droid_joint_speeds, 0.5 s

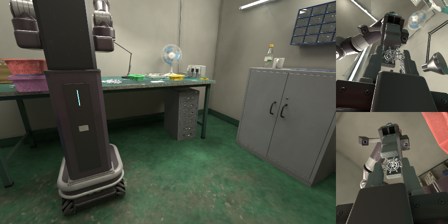R joints 6 42 20 100 -96 -92 138, 439 -8 1101, 0 100 0, -51 0 -86, 35. L joints 7 45 15 102 -96 -92 -132, 441 10 1099, 0 -100 0, 86 0 -51, 34. Torso joints 764. Base. Camera -1108 -65 963, 84 -43 -32, -45 -89 2

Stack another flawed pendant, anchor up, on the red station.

[0.00, 0.00, 0.00, 0.00, 0.00, 0.00, 0.01, 0.47, 0.00, 0.00, 0.00, 0.00, 0.00, 0.00, 0.00, 0.68, 0.000, 0.000, 0.000, 0.000]
